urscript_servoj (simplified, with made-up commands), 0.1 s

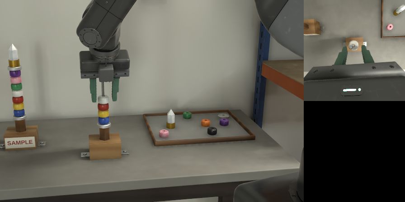R joints -30 49 88 -32 29 -112, 628 200 164, 38 -7 -92, -19 -98 0, 39. Torso joints 527. Camera -311 465 465, 88 -37 -31, -38 -92 0
servoj([-0.5253, 0.8562, 1.5430, -0.5602, 0.5012, -1.9589])
rq_move(166)
set_torso([0.527])

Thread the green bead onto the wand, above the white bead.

servoj([-0.5167, 0.7906, 1.6478, -0.6106, 0.4748, -1.8832])
